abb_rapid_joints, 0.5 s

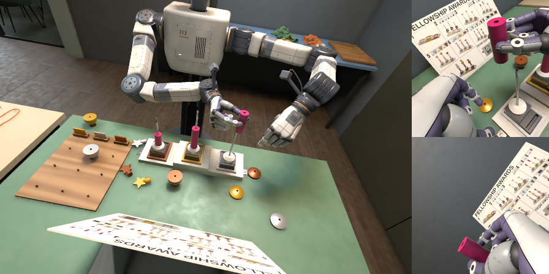R joints 59 -3 -73 91 -28 -61 166, 595 237 1056, 49 87 9, 87 -49 0, 11, tips 15 28 124, 15 63 125, 7 45 63, -10 43 55, -22 42 51. L joints 97 70 -92 91 113 -60 -1, 566 330 977, -16 -30 -94, -91 40 2, 23, tips 15 -21 124, 15 -74 125, 6 -44 74, -10 -40 66, -21 -39 59. Torso joints 613. Base. Camera 1067 155 1417, -72 -2 -69, -14 98 12
T_ROB_R: MoveAbsJ [58.8,-3.4,-73.0,90.6,-27.9,-61.0,166.5], vmax, fine, tool0;
T_ROB_R: g_MoveTo 10.8;
T_ROB_R: Set_thumb [15.1,27.8,124.0];
T_ROB_R: Set_index [15.3,62.7,124.9];
T_ROB_R: Set_middle [6.7,44.6,62.7];
T_ROB_R: Set_ring [-10.0,43.4,55.4];
T_ROB_R: Set_little [-21.9,41.8,50.6];
T_ROB_L: MoveAbsJ [97.3,70.5,-92.0,91.3,112.9,-59.8,-0.8], vmax, fine, tool0;
T_ROB_L: g_MoveTo 23.0;
T_ROB_L: Set_thumb [15.1,-20.6,124.3];
T_ROB_L: Set_index [15.2,-73.7,125.2];
T_ROB_L: Set_middle [6.2,-43.6,74.1];
T_ROB_L: Set_ring [-9.8,-40.1,66.0];
T_ROB_L: Set_little [-21.4,-38.9,59.4];
Set_torso [613.1];
Set_base [0.0,0.0,0.0];

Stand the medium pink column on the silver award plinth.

T_ROB_R: MoveAbsJ [61.6,-1.8,-78.6,96.7,-24.7,-68.7,168.8], vmax, fine, tool0;
T_ROB_R: g_MoveTo 0.0;
T_ROB_R: Set_thumb [16.1,39.1,121.2];
T_ROB_R: Set_index [16.5,53.0,122.0];
T_ROB_R: Set_middle [6.6,44.8,63.4];
T_ROB_R: Set_ring [-10.2,43.7,55.2];
T_ROB_R: Set_little [-21.5,41.7,50.6];
T_ROB_L: MoveAbsJ [97.1,70.5,-92.1,91.3,112.9,-59.6,-0.9], vmax, fine, tool0;
T_ROB_L: g_MoveTo 23.3;
T_ROB_L: Set_thumb [14.9,-20.8,124.3];
T_ROB_L: Set_index [15.1,-73.5,125.1];
T_ROB_L: Set_middle [6.1,-43.9,73.7];
T_ROB_L: Set_ring [-9.8,-40.1,66.1];
T_ROB_L: Set_little [-21.2,-38.9,59.5];
Set_torso [614.9];
Set_base [0.0,0.1,0.0];
